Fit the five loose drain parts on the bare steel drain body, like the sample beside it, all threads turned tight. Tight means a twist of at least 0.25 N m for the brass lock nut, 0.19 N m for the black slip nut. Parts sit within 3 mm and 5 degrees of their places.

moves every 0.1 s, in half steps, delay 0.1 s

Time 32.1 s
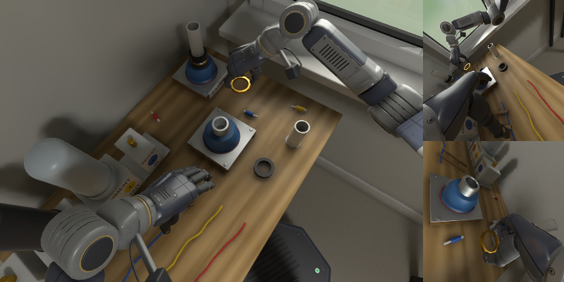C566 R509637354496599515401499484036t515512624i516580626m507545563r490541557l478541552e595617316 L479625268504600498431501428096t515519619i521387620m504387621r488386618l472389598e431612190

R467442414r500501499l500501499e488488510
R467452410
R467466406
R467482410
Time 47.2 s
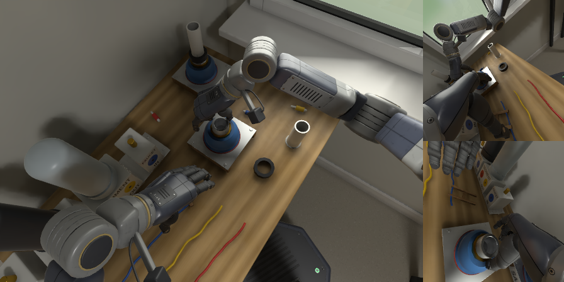C566 R492640322500600500401500484058t510495623i515593626m506544574r490540566l479539560e585622313 L479625268504600498431501428096t515519619i521387620m504387621r488386618l472389598e431612190

Rt505504501
Rt501508502
R504502500t499510501i500497499
R512500500t499511501i500490500m500500501
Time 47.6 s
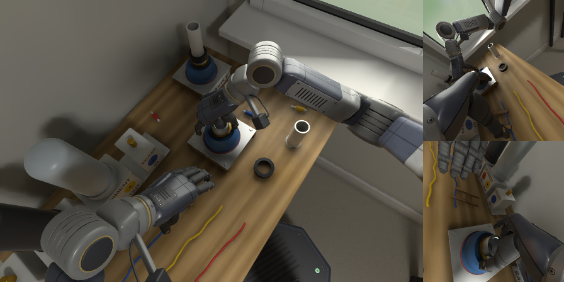C566 R492640321500600500401500484057t516496624i515592626m506543574r490540566l479539560e585623313 L479625268504600498431502428096t515519619i521387620m504387621r488386618l472389598e431612190

R518500502t499502501i499489500
R520498502i499487500
R518498502t500497500i500489500
R512498502i500492500
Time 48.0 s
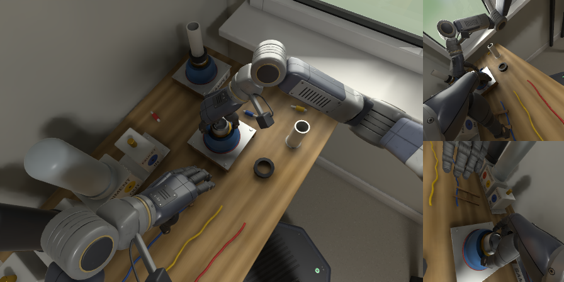C566 R495640322500600500401500484047t515499625i514580626m506543575r490540566l479539560e587623312 L479625268504600498431502428096t515519619i521387620m504387621r488386618l472389598e431612190

Rt500506500i501494499m500500499l500500499
Rt500508501i501493499m500500497r500500498l500500498
R506500500i501493499r500500497
Rt500504500i501492499m500500497l500501498
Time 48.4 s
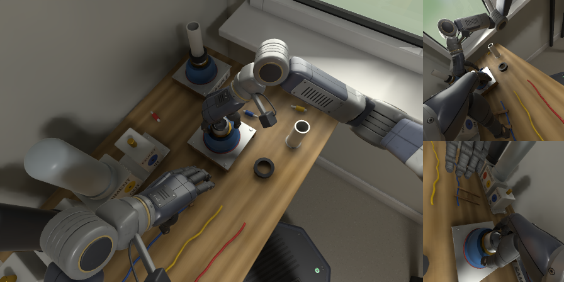C566 R495640322500600500401500484042t515505625i515580625m506543573r490540565l479539558e588624312 L478625268504600498431502428096t515519619i521387620m504387621r488386618l472389598e431612190

Rt500501500i501493500m500500498l500501498
Rm500500498r500501499
hold
Rt500502500i501491499r500500499
Rt500503500i501490499m500500499l500500499
Rt500504500i501489498r500500498
R506500500500502500500t500505500i501488498m500500498l500500499
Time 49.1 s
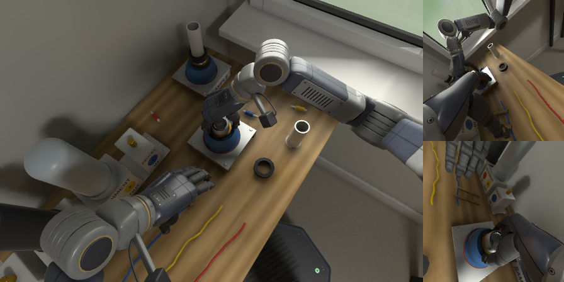C566 R495640322499600500401500484038t515508625i515580626m506543569r490541561l478540555e588624312 L478625268504600498431502428096t515519619i521387620m504387621r488386618l472389598e431612190

R506500500500514500500e508500500
R508500502500530500500t501508499i502485498l501500499
R508500502500538500500t502508499i502484498m500501499r499501499
R506500502500536500500i501484498
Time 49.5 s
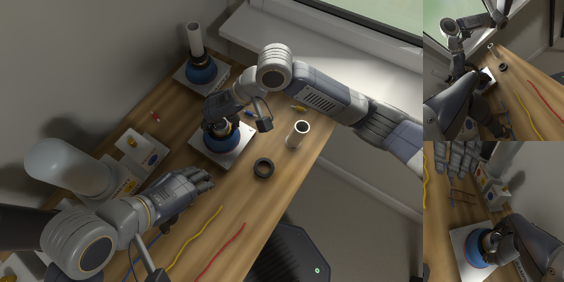C566 R495640321499600500400499501035t515511625i516578625m506544567r490541560l479540554e589625310 L478625268504600498431502428096t515519619i521387620m504387621r488386618l472389598e431612190

R506500504500522498500t501508500i500483498m500500499r500501499l500501499
Rt502509500i500482497m500500499
R508500508502504500500t502510500i500481497r500500498
Rt503512499i501481496m500500498r500500498l500500499
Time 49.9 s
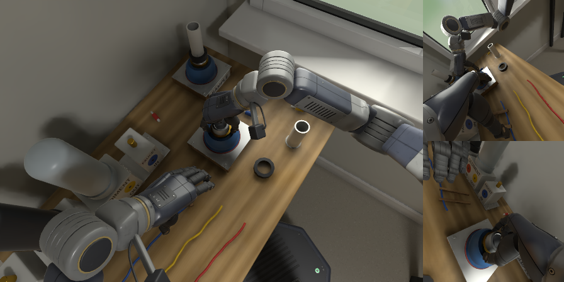C566 R495640321499600500401499510034t515511625i517577626m506544566r490542559l478541554e589626309 L478625268504600498431502428096t515519619i521387620m504387621r488386618l472389598e431612190

Rt503513499i501480496
R508500506500504498500t503514499i501478495r500501499l500500499
R508502506500512498500t502515499i500477495m500501499l500501499
R508502506500522498500t503516498i501476494m500501499r499501499l500501499
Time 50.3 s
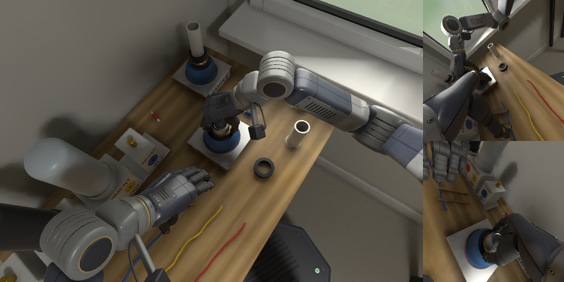C566 R495640321499600499401499513034t515511625i517577626m506544564r490542557l478541552e588626309 L478625268504600498431502428096t515519619i521387620m504387621r488386618l472389598e431612190

R510502508502528498500m500501499
R510502508502526500500t505516498i500477494m500500499r500501499l500500499
R510502508500518500500
Rt506516499
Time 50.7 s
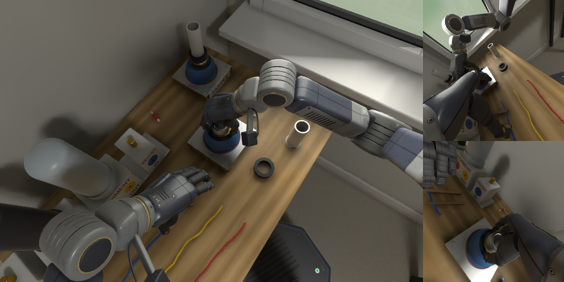C566 R495640320499600499404499526033t515513625i518576625m506545563r490543557l478542551e588628307 L478625268504600498431502428096t515519619i521387620m504387621r488386618l472389598e431612190

R510500514502506498500
hold
Rt502510499i500483497
Rt500504499i499494499
R512500512t499499500i500501500
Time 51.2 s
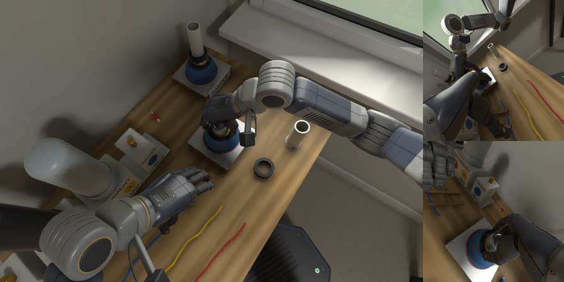C566 R495640320500600499404500527032t517513625i517576625m506545563r490543556l478542551e588628308 L478625268504600498431502428096t515519619i521387620m504387621r488386618l472389598e431612191

Rt499498500i500502500
Rt499496500i500502500
R506500506t499496500i499501500
Rt499491500i498509500m500499505r500498504l501498502
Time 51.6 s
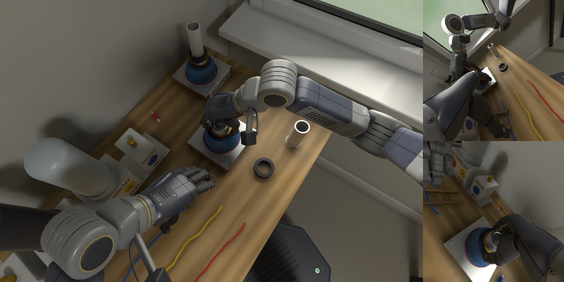C566 R496640321500600500404500529038t517511625i518583626m506545563r490543556l478542551e588628307 L479625268504600498431501428096t515519619i521387620m504387621r488386618l472389598e431612191

Rt499493500i497509500m500498507r500499504l500499503
Rm500498508r500499505l501498506
Ri498502500m500500506r500500504l500500504
Ri499499500r500500502
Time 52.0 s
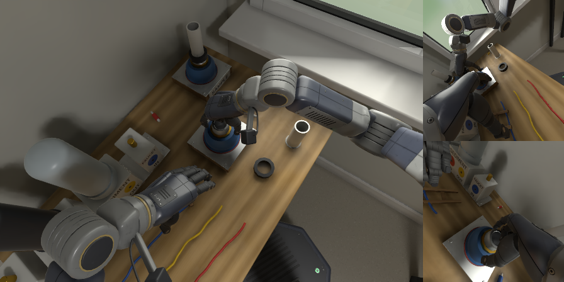C566 R496640322500600500404500530049t516503625i515592626m506543571r490542561l478540556e588628307 L479625268504600498431502428096t515519619i521387620m504387621r488386618l472389598e431612190

Rm500501502r500500502l500500502
Rr500500502
Rm500500501
R502494498r500499501l501500501
R502484498r500499501
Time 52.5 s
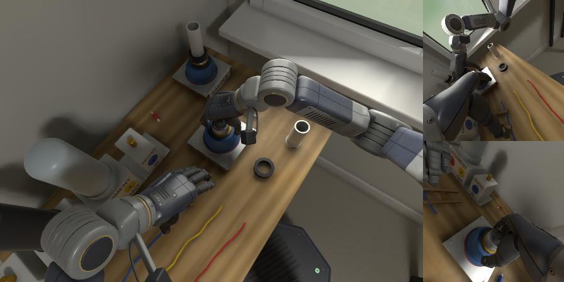C566 R496640322500600500404500530049t515503625i515591626m506544574r490542564l478540558e588628308 L479625268504600498431502428096t515519619i521387620m504387621r488386618l472389598e431612190

R504470498l501500501
R516448498r500499501
R534434497
R568450497500498500500e534488509
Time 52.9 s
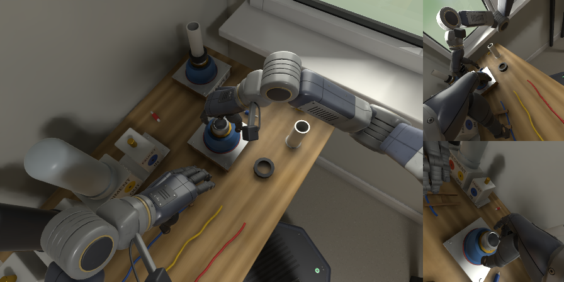C566 R498631322500600500404500530049t515503625i515591626m506543574r490541566l479539559e587624311 L479625268504600498431502428096t515519619i521387620m504387621r488386618l472389598e431612190

R598476497e564510483
R612490494500496500500
R612496494500496498500
R612498494
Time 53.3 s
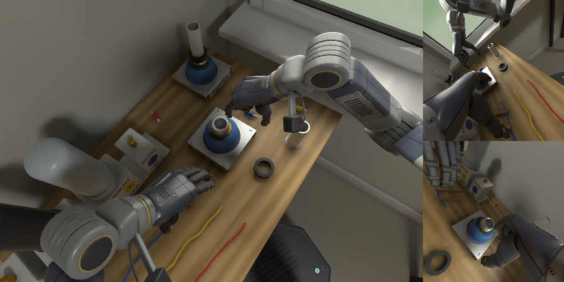C566 R519626321499600501404499528049t515503625i515591626m506543574r490540566l479539559e602628304 L479625268504600498431502428096t515519619i521387620m504387621r488386618l472389598e431612190

R610496494500498498500
R604496496500496498500e555516447
R592498497e565498457
R568498497e564486471
